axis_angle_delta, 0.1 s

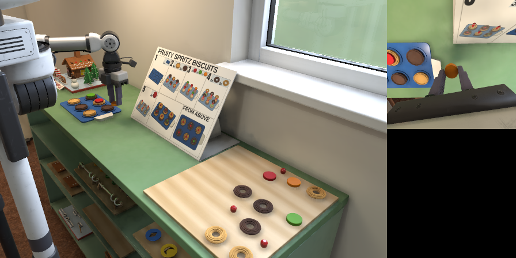R 609 163 87, -3 0 -100, 4 -100 0, 30. Camera -80 -787 560, 69 56 -46, 64 -77 0

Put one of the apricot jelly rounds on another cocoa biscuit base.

position: 1.9 5.2 0.0; rotation: 0.11 -0.22 0.97 4.3; gripper: 2.8
